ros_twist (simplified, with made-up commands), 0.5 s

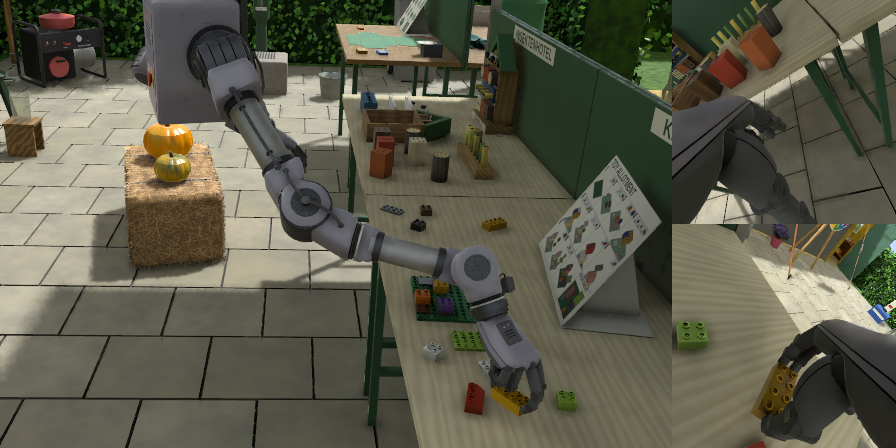R 426 -777 63, 0 -1 -100, 31 -95 1, 57, tips 14 12 124, 24 84 125, 5 84 125, -12 42 56, -27 39 52. L 344 483 25, 0 0 -100, -100 0 0, 96, tips 15 12 123, 26 -105 124, 5 -106 125, -16 -106 122, -40 -102 103. Base. Camera -201 -1657 819, 29 87 -40, 95 -30 4

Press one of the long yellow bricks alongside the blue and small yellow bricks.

right_twist: {linear: {x: 0.057, y: 0.218, z: 0.015}, angular: {x: 0.01, y: 0.00, z: -0.31}}
right_gripper: {position: 0.043}
right_thumb: {thumb_x: 0.000, thumb_y: 0.000, thumb_z: 0.000}
right_index: {index_x: 0.000, index_y: 0.000, index_z: 0.000}
right_middle: {middle_x: 0.000, middle_y: 0.000, middle_z: 0.000}
right_ring: {ring_x: 0.000, ring_y: 0.000, ring_z: 0.000}
right_little: {little_x: 0.000, little_y: 0.000, little_z: 0.000}
left_twist: {linear: {x: 0.000, y: 0.000, z: 0.000}, angular: {x: 0.00, y: 0.00, z: 0.00}}
left_gripper: {position: 0.096}
left_thumb: {thumb_x: 0.000, thumb_y: 0.000, thumb_z: 0.000}
left_index: {index_x: 0.000, index_y: 0.000, index_z: 0.000}
left_middle: {middle_x: 0.000, middle_y: 0.000, middle_z: 0.000}
left_ring: {ring_x: 0.000, ring_y: 0.000, ring_z: 0.000}
left_little: {little_x: 0.000, little_y: 0.000, little_z: 0.000}
cmd_vel: {linear: {x: 0.000, y: 0.000}, angular: {z: 0.000}}
